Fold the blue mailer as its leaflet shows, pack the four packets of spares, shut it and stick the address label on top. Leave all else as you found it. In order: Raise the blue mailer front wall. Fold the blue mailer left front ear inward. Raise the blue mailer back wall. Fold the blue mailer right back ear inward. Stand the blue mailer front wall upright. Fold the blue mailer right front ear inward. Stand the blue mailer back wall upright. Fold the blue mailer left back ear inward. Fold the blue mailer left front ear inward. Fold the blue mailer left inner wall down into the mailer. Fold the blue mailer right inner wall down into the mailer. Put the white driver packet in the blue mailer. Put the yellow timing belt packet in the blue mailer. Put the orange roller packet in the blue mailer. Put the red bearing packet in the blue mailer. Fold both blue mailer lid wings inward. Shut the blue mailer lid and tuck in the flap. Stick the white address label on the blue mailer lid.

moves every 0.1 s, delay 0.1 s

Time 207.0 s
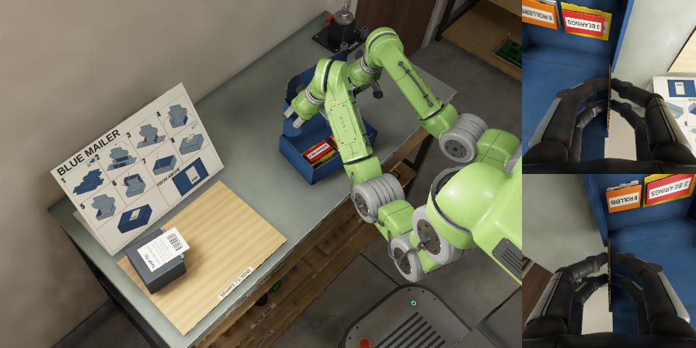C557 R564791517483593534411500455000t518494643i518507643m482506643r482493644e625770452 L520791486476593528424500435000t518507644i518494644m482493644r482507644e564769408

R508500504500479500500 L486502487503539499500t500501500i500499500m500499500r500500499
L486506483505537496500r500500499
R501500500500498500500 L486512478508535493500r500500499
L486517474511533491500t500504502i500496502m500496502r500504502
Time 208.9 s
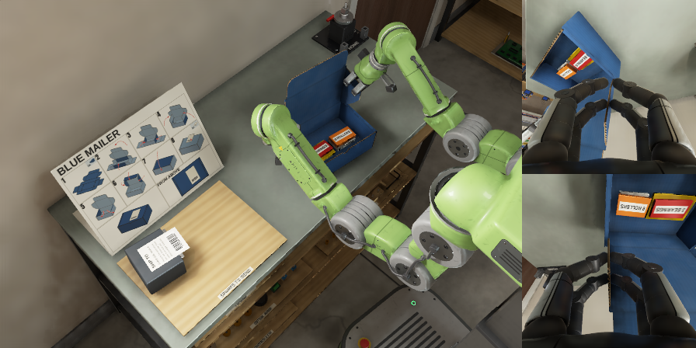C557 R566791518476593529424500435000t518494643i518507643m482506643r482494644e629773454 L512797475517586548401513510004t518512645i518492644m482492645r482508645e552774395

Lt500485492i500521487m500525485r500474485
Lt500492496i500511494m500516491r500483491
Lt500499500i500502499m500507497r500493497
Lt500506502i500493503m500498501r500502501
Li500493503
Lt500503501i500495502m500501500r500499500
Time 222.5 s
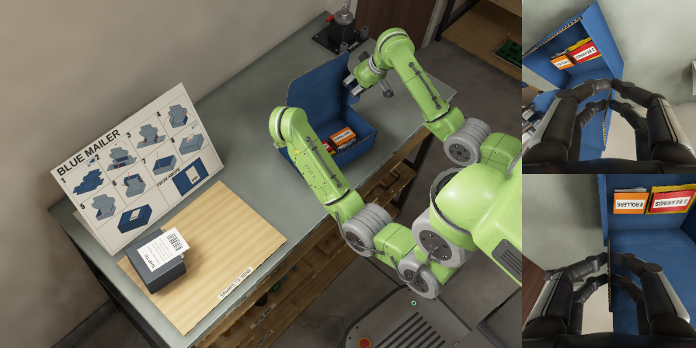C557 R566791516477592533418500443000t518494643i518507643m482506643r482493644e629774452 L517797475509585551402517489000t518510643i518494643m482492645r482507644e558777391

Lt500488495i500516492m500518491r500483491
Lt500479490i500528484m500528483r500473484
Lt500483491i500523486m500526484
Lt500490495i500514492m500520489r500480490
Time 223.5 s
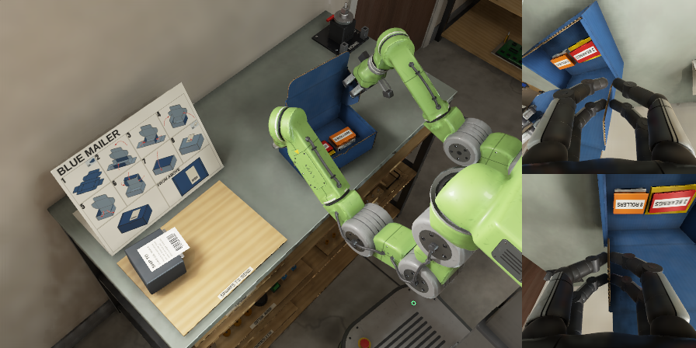C557 R566791516477592533418500443000t518494643i518507643m482506643r482493644e629774452 L517797475509585551402517489007t518513645i518490645m482491645r482508645e558777391

Lt500480490i500527484m500527483r500473483
Lt500487493i500518489m500524486r500476486
Lt500494497i500509496m500515493r500486493
Lt500502500i500499501m500505498r500495498
Lt500507502i500492504m500498501r500502501
Li500492503
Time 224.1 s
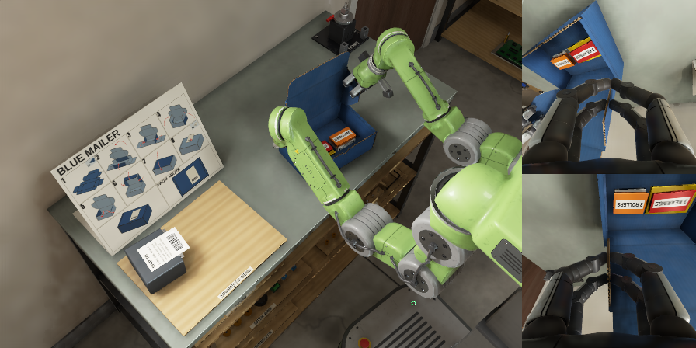C557 R566791516477592533418500443000t518494643i518507643m482506643r482493644e629774452 L517797475509585551402517489000t518509643i518496642m482492645r482507644e558777391

Lt500501501i500497501m500502499r500498500
Lt500490496i500513493m500515492r500485493
Lt500480491i500526485m500526485r500474485
Lt500482491i500525485m500527484r500473484
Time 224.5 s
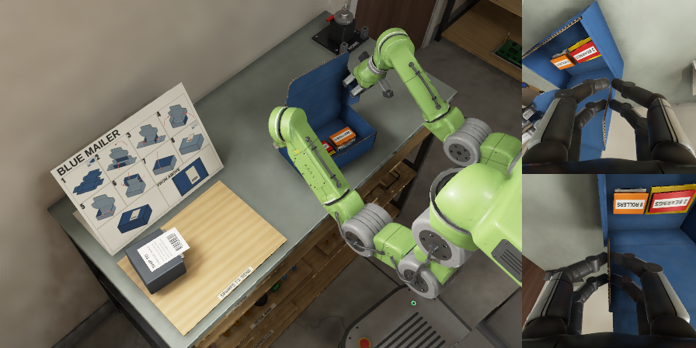C557 R566791516477592533418500443000t518494643i518507643m482506643r482493644e629774452 L517797475509585551402517489000t518508643i518496642m482493644r482507644e558777391

Lt500487493i500518489m500523486r500477486
Lt500494497i500509496m500514493r500486493
Lt500501500i500499501m500505498r500495498
Lt500506502i500492504m500498501r500502501
Lt500506502
Lt500501500i500499500m500504498r500495498
Lt500489495i500515491m500517491r500483491
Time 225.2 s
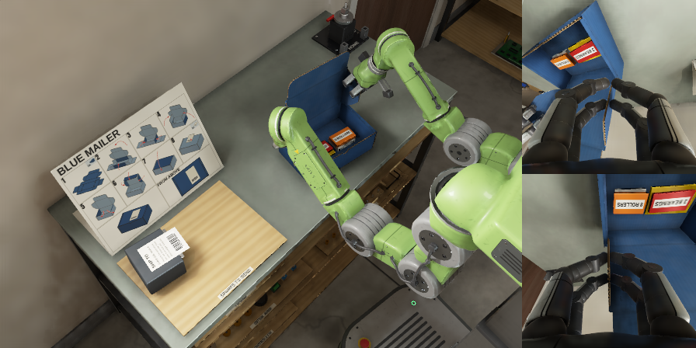C557 R566791516477592533418500443000t518493643i518507643m482506643r482493644e629774452 L517797475509585551402517489005t518512644i518491645m482491645r482509645e558777391

Lt500480489i500527483m500528483r500472483
Lt500483491i500523486m500526484
Lt500487494i500518490m500523487r500477487
Lt500497499i500505498m500512495r500489495
Lt500507504i500491506m500495503r500506503
hold
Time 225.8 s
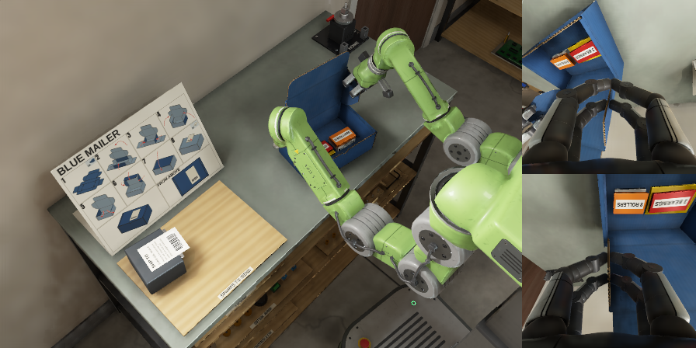C557 R566791516477592533418500443000t518493643i518507643m482506643r482493644e629774452 L517797475509586551402517489000t518507643i518497642m482493644r482507644e558777391

Li500493504
Lt500500501i500500502
Lt500498500i500502500
Lt500497500i500504500m500499500
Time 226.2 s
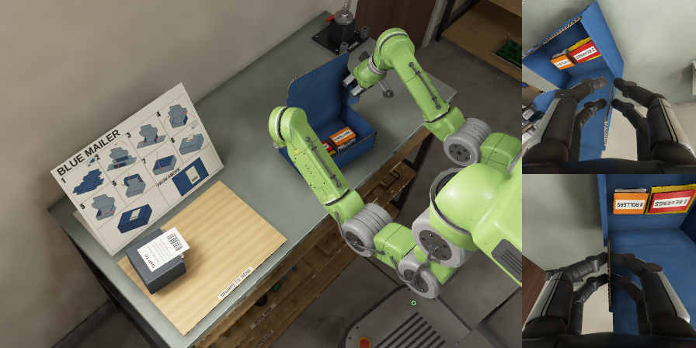C557 R566792516477592533418500443000t518493643i518507643m482506643r482493644e629774452 L517797475509585551402517489009t518514646i518489647m482489647r482512647e558777391

Lt500497500i500504500
Lt500497500i500504500
Lt500496500
Lt500496500
Lt500496500
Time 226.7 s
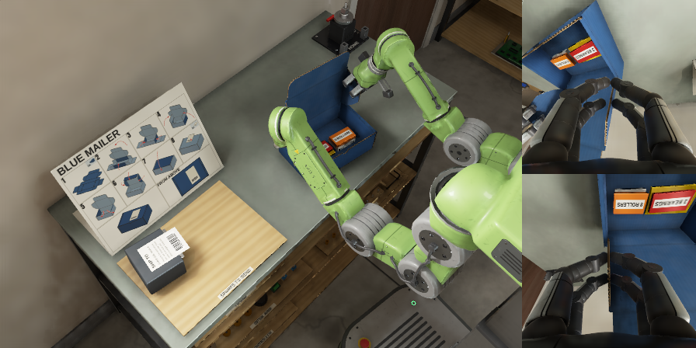C557 R566792516477592533418500443000t518493643i518507643m482506643r482493644e629774452 L517797475509585551402517489000t518508647i518494647m482488647r482513647e558777391

Lt500497498i500507497m500505498r500495498
Lt500497498i500509496m500507497r500493497
Lt500498498i500507497m500505498r500495498
Lt500497499i500507498m500503500r500496499
Lm500502500
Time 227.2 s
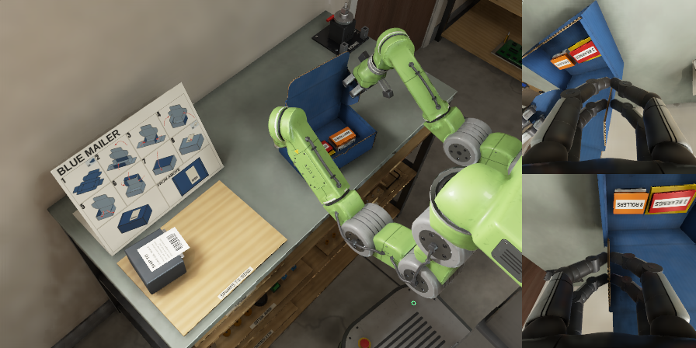C557 R566791516477592533418500443000t518493643i518507643m482506643r482493644e629774452 L517797475509585551402517489000t518508647i518496647m482493645r482510646e558777391

Li500506498
hold
Lt500497498i500505497
R501501497501503501500 L506500500500493500500
R502503493504507504500 L515501501501482498500
R503506489508509507500 L522502502503473497500
R506508487510507509500 L524502504505471498500
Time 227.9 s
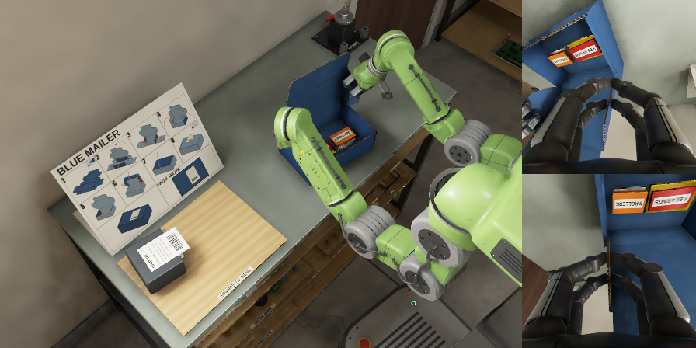C557 R566792516477591536415500447000t518493643i518507643m482506643r482493644e630776450 L519797475504585552404518478000t518508646i518496647m482493645r482509646e561779390

R508510486512504509500 L524506504509474502500t500497499
R509511487513501509500 L522514499516479507500i500504498
R509512489513499509500 L517521492521489512500
R509512490513497508500 L511525486523500516500
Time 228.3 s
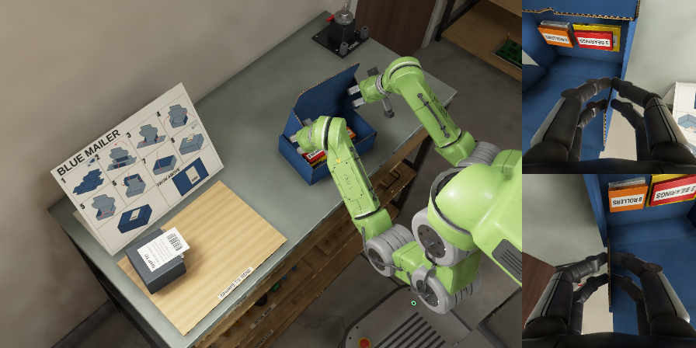C557 R568795511470580551412497453000t518493643i518507643m482506643r482493644e639786439 L528800477482577561418522447000t518508646i518496647m482493645r482510646e574787380

R509512492513494507500 L505526484520507518500
R509512493513492506500 L500524485515511518500t500498499
R509511495513492504500 L497519488510510515500
R509510496512492503500 L497514492506506509500
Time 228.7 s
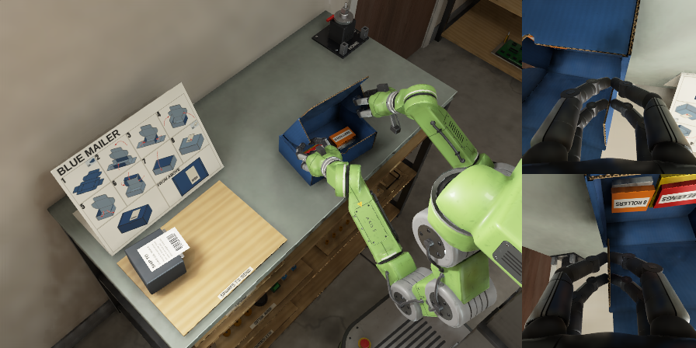C557 R571799508458567562416497446000t518493644i518507643m482506643r482493644e652794429 L530809472471553580411516458000t518508646i518496647m482493645r482510646e586796358

R507507498509494502500 L499509496
R504504499 L500506498500501502500t500494497i500510495m500507497r500491496
Lt501486493i500522487m500519490r500479489
L500505499499500500500t501479488i500532478m500529482r500469481
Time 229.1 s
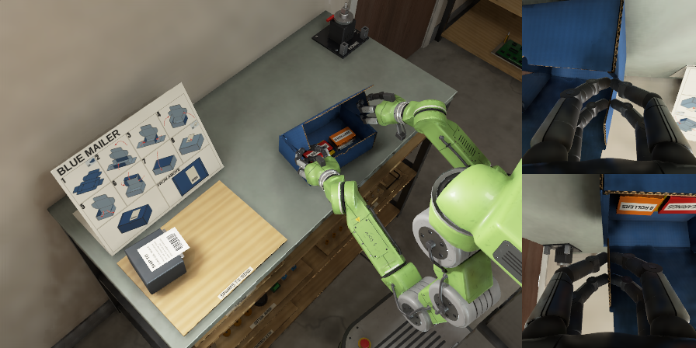C557 R574802507451558565421502439000t518493644i518506643m482506643r482493644e660797423 L530812470472545585407510464000t517507645i518495646m482493645r482510646e589797354

Lt501479488i500532478
hold
Li500532479
Rt500508496i500488494m500486492r500512494
Rt500499500i500499500m500499500r500501500
Ri500501500m500501500r500499500
Rt500498500i500501500m500501500r500499500
R501501500i500501500m500501500r500499500
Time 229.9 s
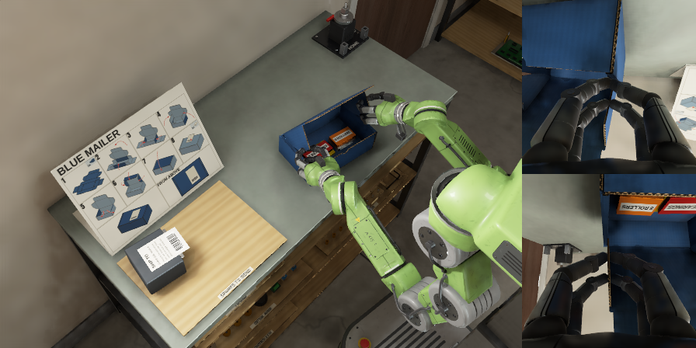C557 R574802507451558566421502439000t518492644i518508644m482508644r482492644e660797423 L529812470471545584408510463000t517506645i518496646m482495645r482508645e589797354

hold
R505495494
R513485483i500500499m500500499
R520476482499498499500t500497500i500503499m500503499r500497499
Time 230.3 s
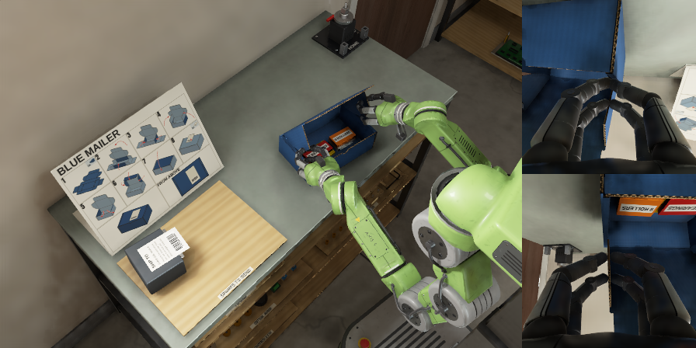C557 R574802506451558566421502439002t518491644i518509644m482509644r482491644e661797423 L529812470471545584408510463000t517506645i518496646m482495645r482508645e589797354

R524473492497495496500i500503500m500503500r500497500
R524474506495492492500t500495501i500506501m500505501r500494501
R523477515493491490500t500492502i500509502m500509502r500491502
R519477520494488488500t500491502i500509502m500509502r500490502 Lt501479489
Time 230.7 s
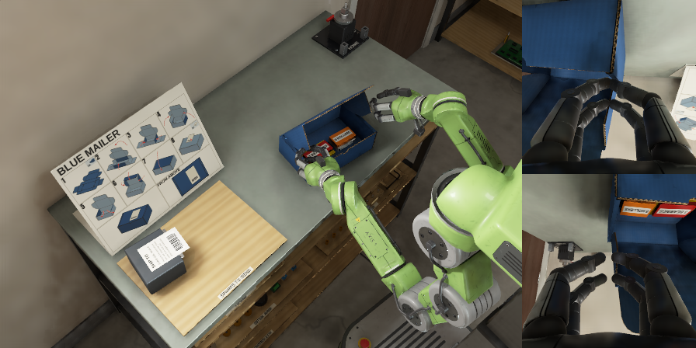C557 R583792502451563560425504434008t518488644i518512644m482512643r482488644e662795422 L529812470471545584407510463000t517506645i518496646m482495645r482508645e589797354

R514477520496485486500t500489501i500511502m500511502r500489501
R506477518500481484500t500494501i500507502m500507502r500493501
R497479514504478482500t500493501i500508501m500508501r500492501
R490480511506476481500t500495501m500506501 Li500533478
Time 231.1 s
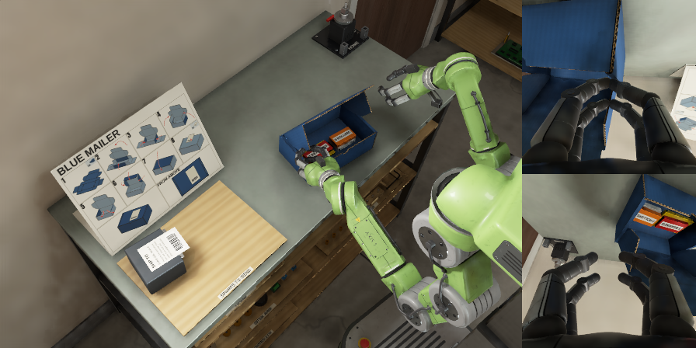C557 R589783509452575546442513420031t518476646i518523646m482523646r482477646e653787434 L529812470471545584408510463000t517505645i518496646m482495645r482508645e589797354

R487481510507475481500t500494500i500506500m500506500r500494500
R486482510508474482500t500496500m500504500e475478528
R486482509508474482500t500496500i500505500m500505500r500496500e475479526
R486482509507475482500t500496500i500505500m500505500r500496500e485486515 Le500504501
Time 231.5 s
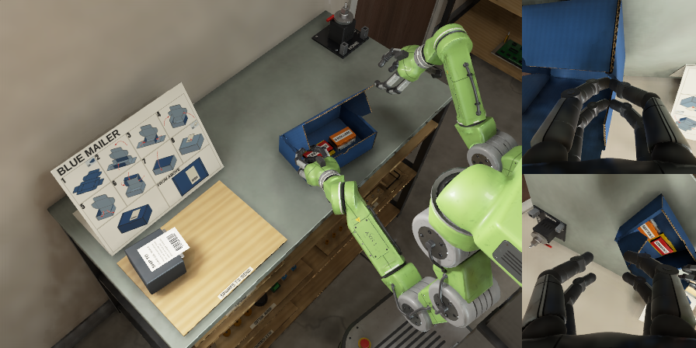C557 R584776514459583538480533408044t518470646i518530647m482529647r482470647e643778447 L529812470471545584408510463000t517505645i518496646m482495645r482508645e589797354

R487482509508475482500t500496500r500496500
R487482510507475482500t500496500i500504500m500505500r500495500e479469515 Le500502501
R485481509507474482500t500496500i500504500r500496500e481465512 Le500500500
R480484502507478484500i500504500m500504500r500496500e482468504 Le500501500
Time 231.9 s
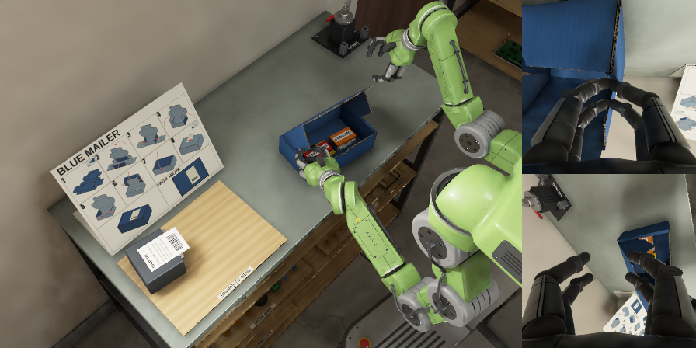C557 R578769518468589533524542412053t518465647i518534647m482534646r482466647e634767455 L529812470471545584408510463000t517505645i518496646m482495645r482508645e589798354

R471489489505483488500t500498500e480476496 Le500503501
R462494476503490493500e479481489 Le499503501
R455498466501496497500
R453501462500499499500
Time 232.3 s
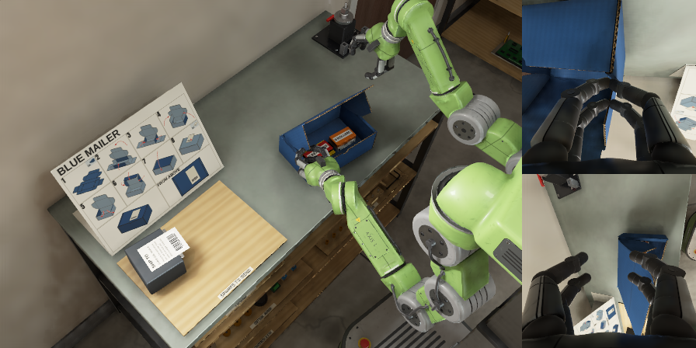C557 R567764515477592532553540425059t518463647i518538647m482538646r482462646e626755455 L529812470471545584408510463000t517505645i518496646m482495645r482508645e589799354

R452501461
R453502461499500500500
R454502462498500500500
R467505466496500498500t500501500i500499500m500499500r500501500
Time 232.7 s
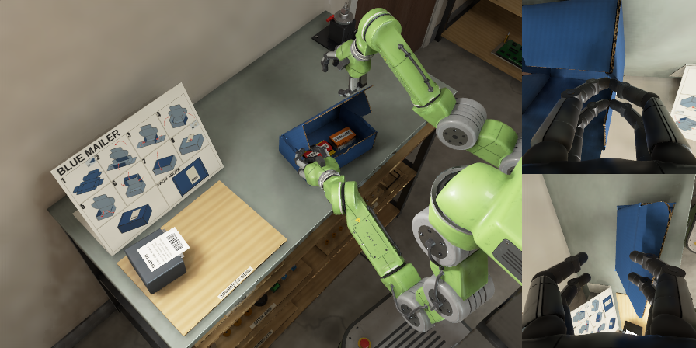C557 R547765499478592531554538425059t518462647i518538647m482538646r482462646e615751448 L529812470471545584408510463000t517505645i518496646m482495645r482508645e589799354

R486510473493500496500
R503517479490500493500t500502500i500497500m500497500r500503500
R511524483487500491500t500506499i500492499m500492499r500508499
R511530486486500491500t500510499i500486498m500487498r500514498
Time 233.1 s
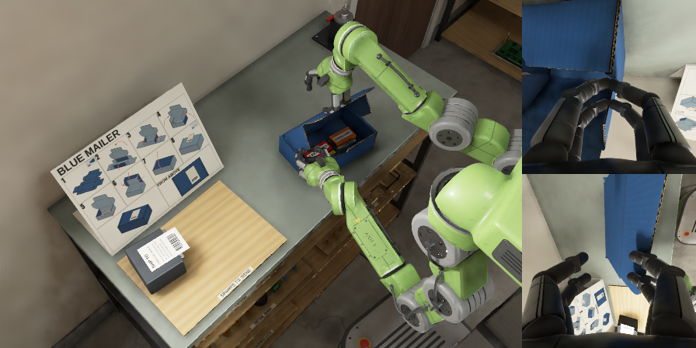C557 R539769487484596523556528422057t518463647i518536647m482535646r482463647e610747445 L529812470471545584407510463000t517505645i518496646m482494645r482508645e589799354

R508534490487500491500t500512498i500485497m500486497r500516497
R505536495t500499501i500505502m500506502r500498501
R502533500502500502500i500512503m500513504
R500529503510500508500t500497501i500512504m500512504r500494502
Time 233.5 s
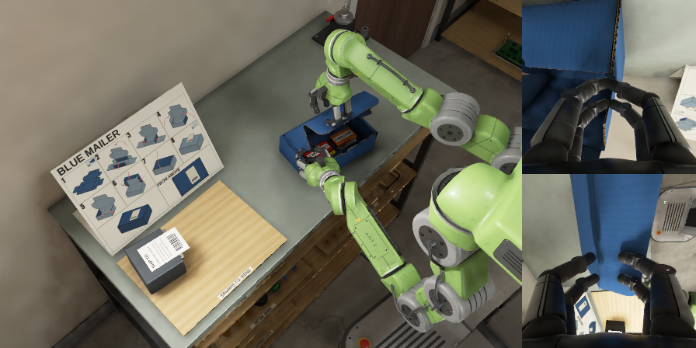C557 R542781482496600507558508419031t518474645i518521643m482521643r482477645e610745446 L529812470471545584407509463000t516505645i518496646m482494645r482507645e589799354

R498524505515500511500i500510503m500509503
R497518508514500510500t500505500i500498501m500496500r500505500
R496514509509500506500t500505500r500501500
R495510510i500499500m500493499r500499500
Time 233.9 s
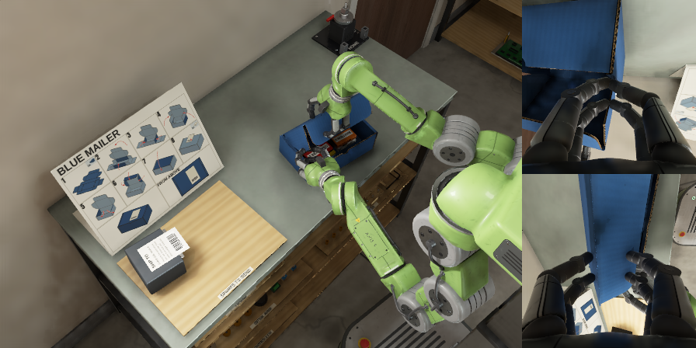C557 R540791484484596523556528422046t518471646i518533647m482533648r482470647e615761442 L529812470471545584407509463000t516505645i518496646m482494645r482508645e589799354

R494508510500500500500t500504499i500494499m500493498r500507499
R496506508499500500500t500504499i500492498m500491498r500510498
R499503505499500500500
hold
